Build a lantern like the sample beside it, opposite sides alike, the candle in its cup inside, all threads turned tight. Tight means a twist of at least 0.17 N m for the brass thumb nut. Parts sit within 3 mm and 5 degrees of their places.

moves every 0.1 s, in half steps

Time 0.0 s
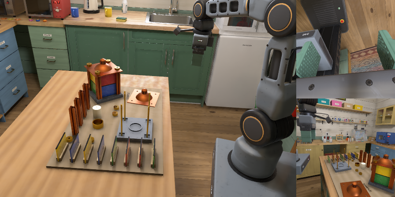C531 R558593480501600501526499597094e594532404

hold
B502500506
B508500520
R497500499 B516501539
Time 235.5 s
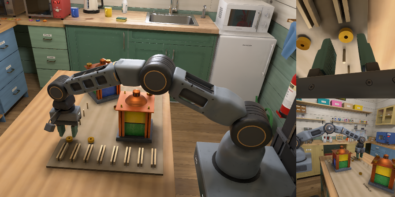C531 R435652428500600501400500503037e514579410

R499516498
R499530498
R499534498
R498528501
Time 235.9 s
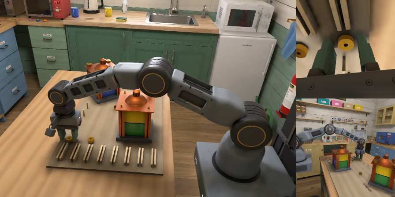C531 R435658428500600501400500503037e513582410

R500516500
hold
hold
R500498500500500500463
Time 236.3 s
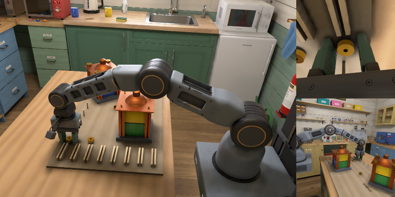C531 R435660428500600501400500503037e513583411

hold
hold
hold
hold
hold
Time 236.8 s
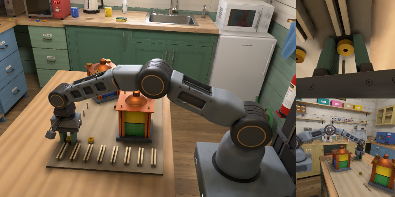C531 R435660428500600501400500503024e513583411

hold
hold
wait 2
R500478500
R504454501500498500500
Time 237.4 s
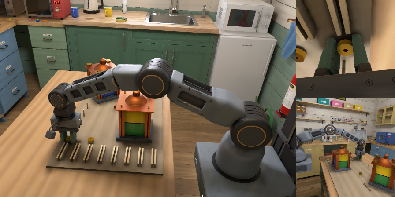C531 R435658428500600501400500503023e513582410

R520440502500488500500
R535436505500476500500
R549428507500468500500
R560422509500462500500
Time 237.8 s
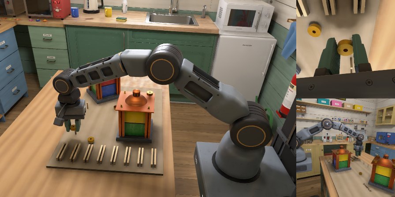C531 R442644429499600501401499487023e520568410

R565424510499458498500
R566428509499456498500
R573432509499456498500
R580436511500458500500
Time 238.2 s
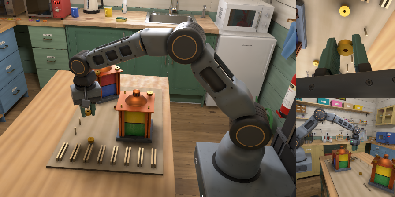C531 R457628431499600501410500456023e534552409

R582444512500458500500
R584452511499456498500
R582460512501458497500
R580466511501464497500
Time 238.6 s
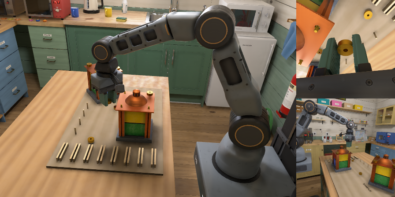C531 R473618433499600501426500433023e551540407

R562478508499474498500
R538486506500482500500
R518494502500490500500
hold
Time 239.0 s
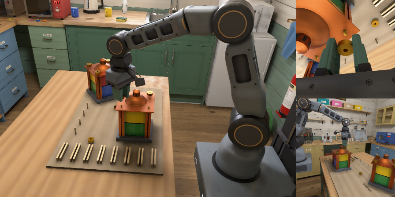C531 R485614434499600501440500420023e559537405

hold
hold
R500516500
R500532500
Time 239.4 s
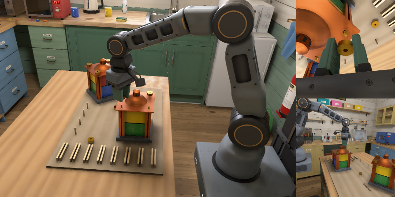C531 R485615434499600501440500420023e559537405

R498530501
R500520500
R500514500
R500512500
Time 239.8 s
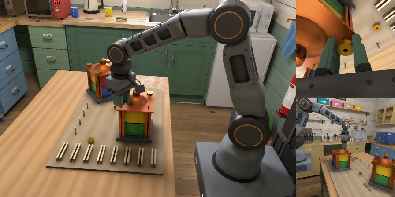C531 R485620434499600501440500420023e557538406

hold
hold
hold
R500502500
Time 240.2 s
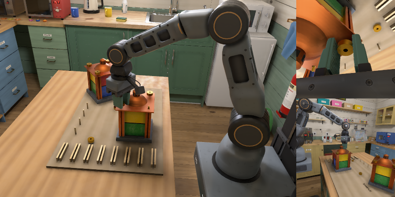C531 R485621434499600501440500420023e557538406

R500504500
R500504500
R500500500500508500500
R500500500500548500500
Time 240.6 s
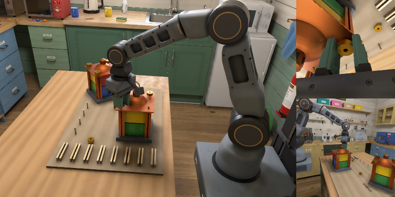C531 R485622434500600501434500425023e556538406

R500500500500592500500
R500500500500612500500
R500500500500616500500
R500500500500616500500
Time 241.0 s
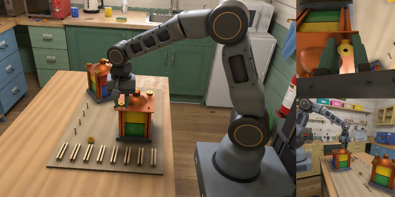C531 R485622434500600501400500499023e556538406

R500500500500616500500
R500500500500616500500
R500500500500614500500
R500500500500614500500
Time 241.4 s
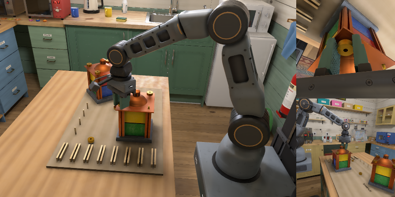C531 R485622434500600501435499576023e556538406

R500500500500614500500
R500500500500616500500
R500500500500616500500
R500500500500614500500
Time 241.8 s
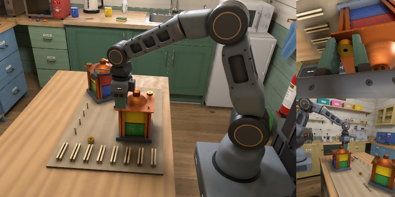C531 R485622434500600501518499598023e556538406

R500500500500616500500
R500500500500616500500
R500500500500616500500
R500500500500614500500
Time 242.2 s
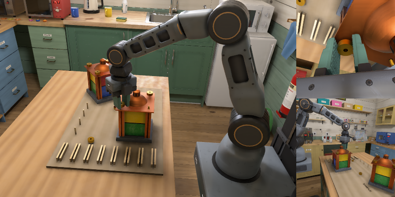C531 R485622434500600501587500550023e556538406

R500500500500616500500
R500500500500616500500
R500500500500616500500
R500500500500616500500
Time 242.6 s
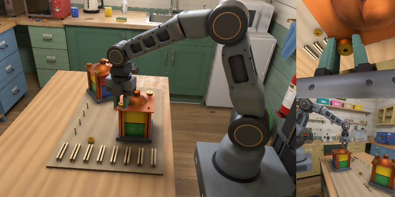C531 R485622434500600501593500464023e556538406

R500500500500616500500
R500500500500616500500
R500500500500614500500
R500500500500616500500
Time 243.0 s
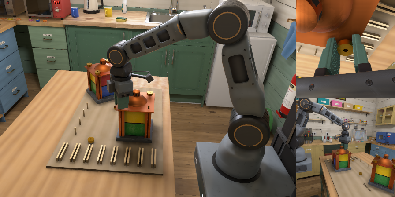C531 R485622434500600501532501405023e556538406

R500500500500608500500
R500500500500568500500
R500500500500522500500
R500500500500504500500
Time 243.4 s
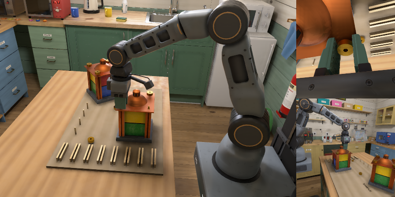C531 R485622434500600501491501400023e556538406

hold
R500500500500500500510
R500500500500500500505
hold
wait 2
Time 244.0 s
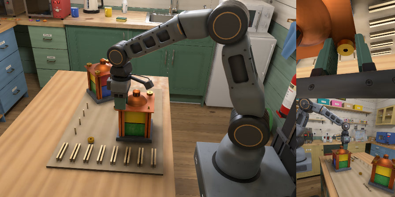C531 R485622434500600501491501400028e556538406

hold
R500500500500492500500
R500500500500452500500
R500498500500408500500
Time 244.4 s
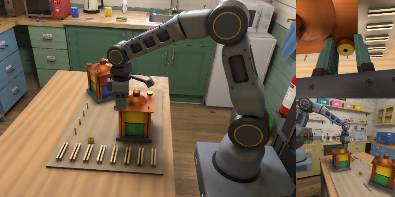C531 R485622434500600501516501401028e556538406

R500498500500388500500
R500498500500384500500
R500500500500384500500
R500500500500384500500
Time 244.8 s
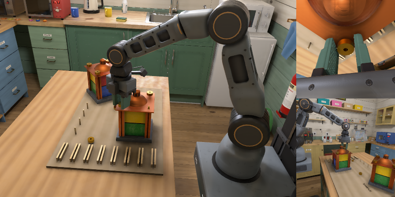C531 R485622434500600501586501449028e556538406

R501500502500384500500
R501500502500384500500
R500500500500384500500
R499500498500384500500
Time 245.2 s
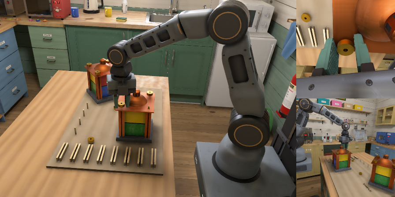C531 R485622434500600501594500534028e557538406

R500500500500384500500
R500500500500384500500
R500500500500384500500
R500500500500384500500
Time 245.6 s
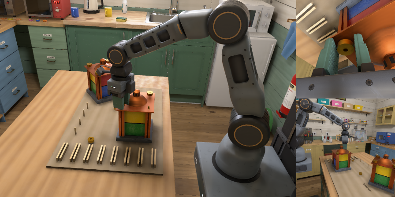C531 R485622434500600501533500594028e556538406

R500500500500386500500
R500500500500384500500
R500500500500384500500
R500500500500384500500
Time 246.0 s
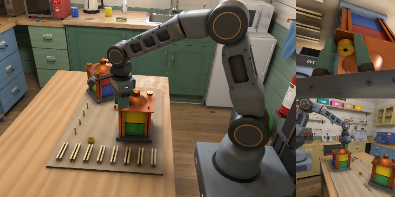C531 R485622434500600500448500585028e556538406

R500500500500386500500
R500500500501386502500
R500500500501384502500
R500500500502384499500
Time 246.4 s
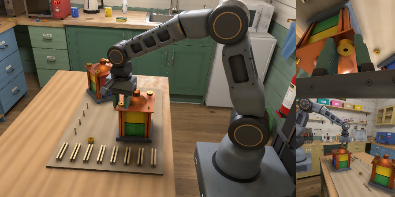C531 R485622434499600501401499515028e557538406

R500500500502384499500
R500500500500384500500
R501500502500386500500
R500500500500394500472
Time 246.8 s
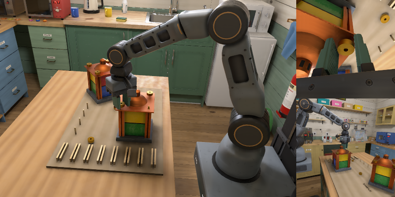C531 R485622435500600501425500434028e556538406

R500500500500434500500
R500500500500476500500
hold
hold
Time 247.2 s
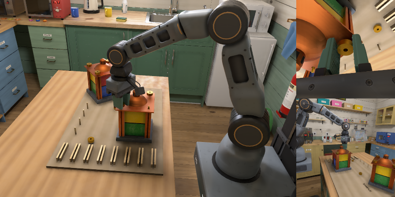C531 R485622434500600501440501420024e556538406

hold
R500500500500508500500
R500500500500550500500
R500500500500592500500
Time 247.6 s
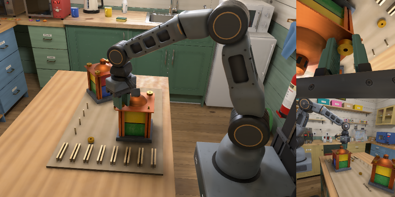C531 R485622434500600501421500439023e556538406

R500500500500610500500
R500500500500614500500
R500500500500616500500
R500500500500616500500
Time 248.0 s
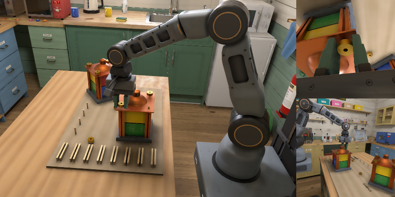C531 R485622434500600501402500521023e556538406

R500500500500614500500
R500500500500614500500
R500500500500614500500
R500500500500616500500
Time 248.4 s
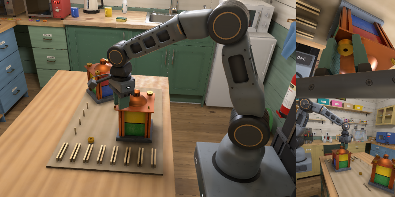C531 R485622434500600501454499589023e556538406

R500500500500616500500
R500500500500616500500
R500500500500616500500
R500500500501614502500
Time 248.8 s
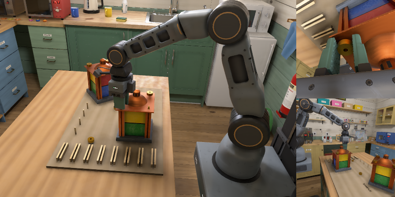C531 R485622434500600501539499592023e556538406

R500500500501616502500
R500500500500616500500
R500500500500616500500
R500500500500616500500
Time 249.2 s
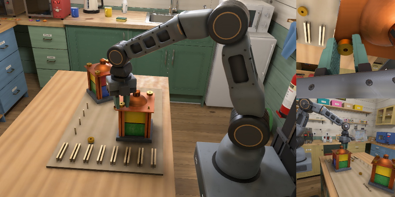C531 R485622434500600501596500528023e556538406

R500500500500614500500
R500500500500616500500
R500500500500618500500
R500500500500614500500
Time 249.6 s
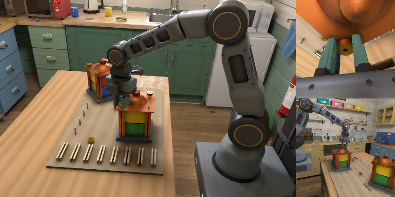C531 R485622434500600501583501444023e556538406

R500500500500616500500
R500500500501616502500
R500500500501616502500
R500500500500608500500
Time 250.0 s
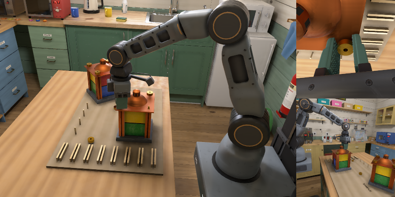C531 R485622434500600501511501401023e556538406

R500500500500566500500
R500500500500524500500
hold
hold
R500500500500498500510
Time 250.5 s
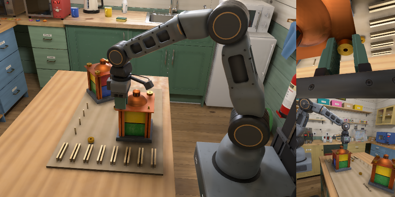C531 R485622434500600501491501400023e556538406

R500500500500498500505
R500500500500500500500
hold
R500498500500492500500
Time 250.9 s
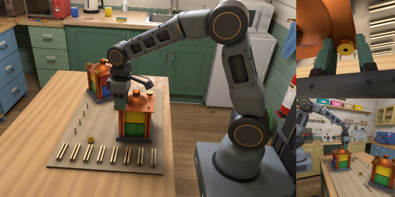C531 R485622434500600501492501400031e556538406

R500498500500452500500
R500496500500408500500
R500498500500388500500
R500500500500384500500
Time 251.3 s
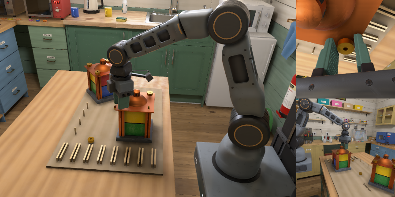C531 R485622434500600501557501418028e557538406

R500500500500384500500
R500500500500384500500
R501500502500384500500
R501500502500386500500
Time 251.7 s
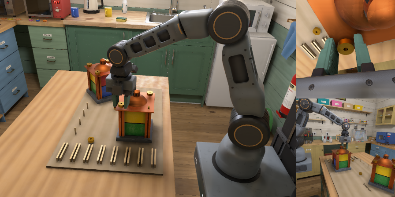C531 R485622435499600501600501491028e557538406

R500500500500384500500
R499500498500384500500
R500500500500382500500
R500500500500384500500
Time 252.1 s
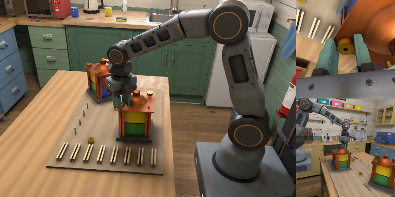C531 R485622434499600501570500571028e557538406

R500500500502386499500
R500500500502384499500
R500500500500382500500
R500500500500384500500
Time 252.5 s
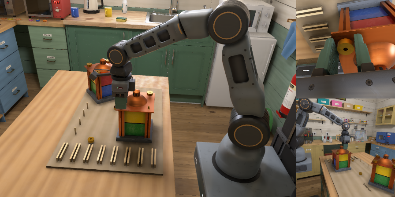C531 R485622434499600501489499599028e557538406

R500500500500386500500
R500500500500384500500
R500500500500384500500
R500500500500384500500
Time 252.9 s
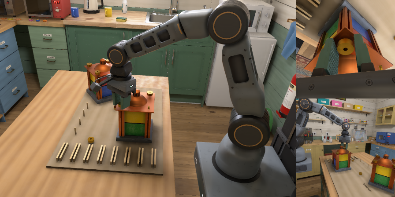C531 R485622434499600501417499555028e557538406

R500498500502386499500
R500498500502386499500
R500500500500384500500
R500500500500384500500
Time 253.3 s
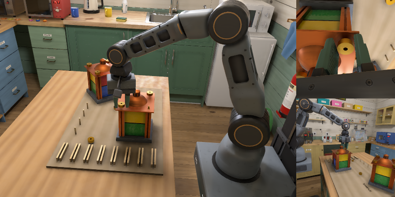C531 R485622434500600501404500471028e557538406

R500500500500384500500
R500500500500392500472
R500500500500432500500
hold
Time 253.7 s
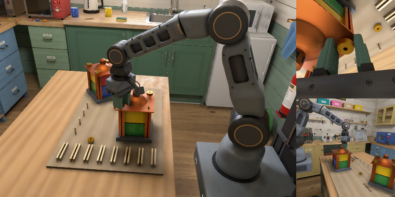C531 R485622434500600501440501420024e557538406

R500500500
hold
hold
R500500500500508500500
R500500500500548500500
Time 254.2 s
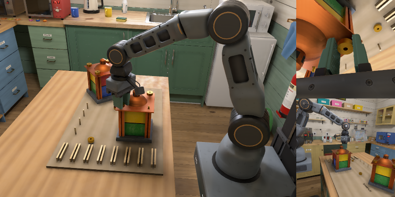C531 R485622434500600501439501421024e557538406

R500500500500592500500
R500500500500612500500
R500500500500616500500
R500500500500614500500
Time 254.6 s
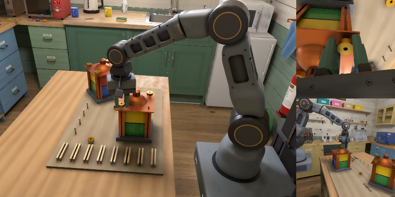C531 R485622434500600501401500488024e556538406

R500500500500616500500
R500500500500616500500
R500500500500614500500
R500500500500616500500
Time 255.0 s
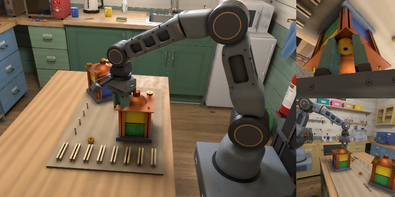C531 R485622434500600501428499569024e556538406

R500500500501614502500
R500500500501614502500
R500500500500616500500
R500500500500616500500
